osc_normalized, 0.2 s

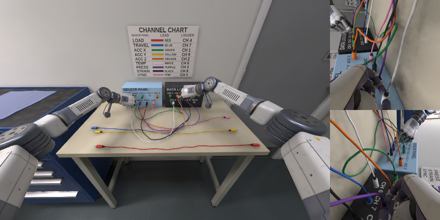R 801 -134 95, 74 1 -67, -1 100 0, 3, tips 18 34 106, 18 58 108, 7 45 63, -10 43 56, -22 42 51. L 799 226 41, 74 1 -67, -1 100 0, 3, tips 18 -33 107, 18 -58 108, 6 -45 63, -10 -43 56, -22 -42 51. Base. Head 0 34. Camera 139 0 439, 83 0 -55, 0 -100 0

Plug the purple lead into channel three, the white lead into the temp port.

[0.004, 0.001, 0.002, 0.000, 0.000, 0.000, 1.00, 0.000, 0.000, 0.000, 0.000, 0.000, 0.000, 0.000, 0.000, 0.000, 0.000, 0.000, 0.000, 0.000, 0.000, 0.000, 0.000, 0.000, 0.000, 0.000, 0.000, 0.000, 1.00, 0.000, 0.000, 0.000, 0.000, 0.000, 0.000, 0.000, 0.000, 0.000, 0.001, 0.001, 0.007, -0.002, 0.007, 0.008, 0.000, 0.000, 0.000, 0.000, 0.000]
